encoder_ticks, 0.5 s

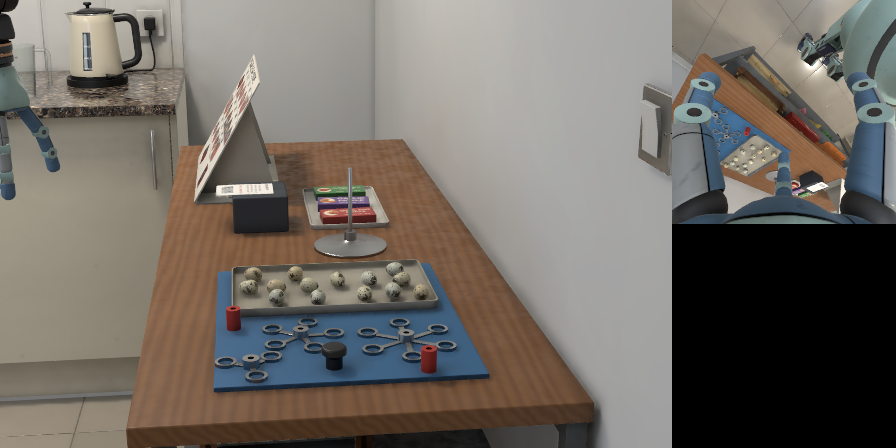R joints 65 -8 131 8 53 -159, 131 -269 284, 0 0 -100, 0 100 0, 142, tips 0 -82 147, 71 41 147, -71 41 147. Torso joints 290. Base. Camera 51 -1698 637, 35 89 -30, 93 -37 -1
2783,1962,3544,2135,2655,238,142,0,-82,147,71,41,147,-71,41,147,290,0,0,2048

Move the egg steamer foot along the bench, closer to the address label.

2785,1962,3544,2137,2655,236,142,0,-82,147,71,41,147,-71,41,147,290,27,-75,2121
